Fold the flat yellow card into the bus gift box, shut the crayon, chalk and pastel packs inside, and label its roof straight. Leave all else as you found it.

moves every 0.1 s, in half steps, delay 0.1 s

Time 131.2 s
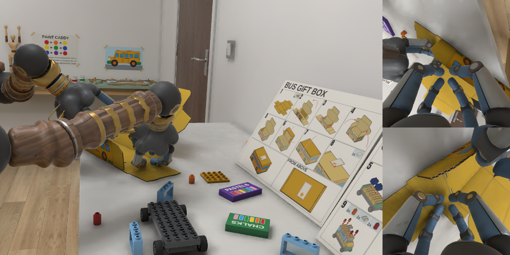C514 R472586512482572567553450568022t500480678i522500679m501522679r479499679e415547389 L446569509564571530436570470023t500523675i520500673m500480673r482500673e344550569

L530516532t500502501i505500503m500495503r495500503e496496513
L523524531t500505503i509500505m500491505r491500505e491498514
L518528529t500503502i505500503m500495503r495500503e487500514
Rr465492509 L517532527t500502502i501500501r499500501e488502511
L514532527t500503502e489502508
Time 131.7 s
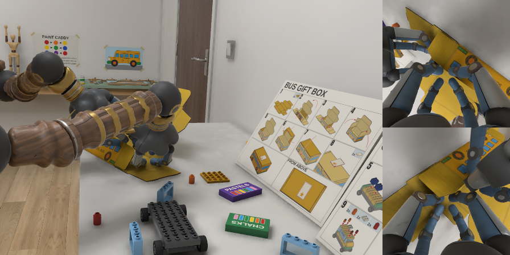C514 R472586512482572567553450568022t500479678i522500679m501522679r479499679e415547389 L453574517564571531436571470024t500520674i523500676m500477676r478500676e343549573

L512532523e489502508
L510528519
L510522515
L503508505
Rt500487505r466490509 L494486492
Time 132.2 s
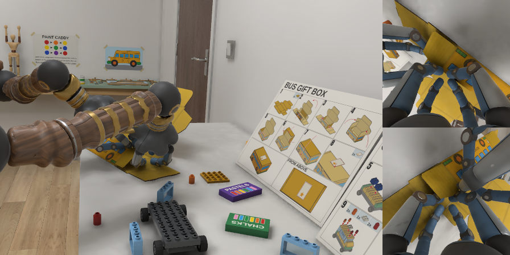C514 R472586512482572567553450568022t500480678i522500679m501522679r478501679e415547389 L454579520564571530436571470018t500515671i522500676m500477676r479498675e341549574

Rt500487506 L483468477
L477458465t500511506i505500503m500495503r493501503e520496487
L471460461t500513505i509500503m500491503r489500503e519496485
L464472460t500513504e509502482
L457490461t500510502e499510480
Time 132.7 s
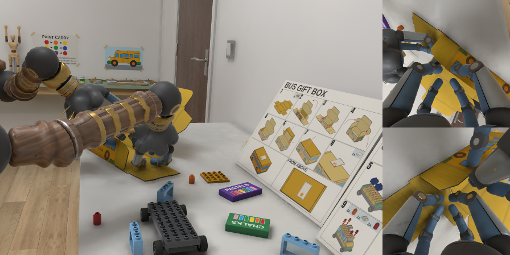C514 R472586512482572567553450568022t500480678i522500679m501522679r478501679e415547389 L449570512564571530436571470039t500530679i528500678m500472678r472500678e344549572

Rr466489509 L455506462t500503501e492514480
L456514464t500497499i501500500e489516479
L460518467e488514481
Rt500486505r467489509 L467512472t500496499e492510484
L476494481e500504487
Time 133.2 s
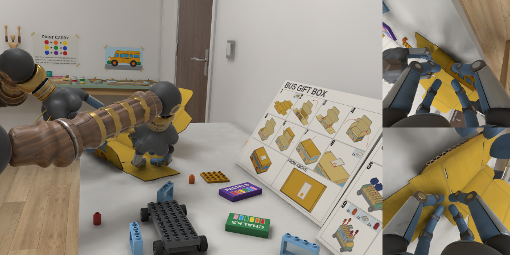C514 R472586512482572567553450568022t500480678i522500679m501522679r478501679e415547389 L437572502564570530436571470045t500533679i531500679m500469679r468500679e342553567

L485482488e506500490
Rr467489509 L486478491e509498491
L489480492e510498493
L494488497
Rr467488509
